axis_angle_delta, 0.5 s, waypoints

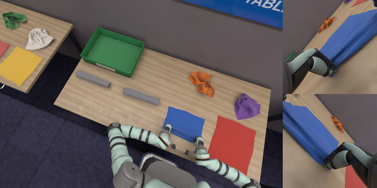R 385 -89 14, 6 0 -100, 100 0 6, 0, tips 12 30 106, 16 41 105, 3 40 106. L 384 116 13, 5 -1 -100, -100 1 -5, 0, tips 12 -29 105, 16 -40 105, 4 -41 105. Base. Camera 186 225 1122, 31 13 -94, 39 -92 0

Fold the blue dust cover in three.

right position: 0.3 -0.2 0.2; rotation: -0.11 0.97 -0.21 2.3; thumb: 0.3 2.2 -0.8; index: 0.0 -1.2 -0.5; middle: 0.1 -0.7 -0.3
left position: 0.4 0.0 0.4; rotation: 0.12 0.94 0.32 1.6; gripper: 0.0; thumb: 0.2 -2.1 -0.8; index: 0.0 1.1 -0.5; middle: 0.1 0.6 -0.3
base: 0.0 0.0 0.0
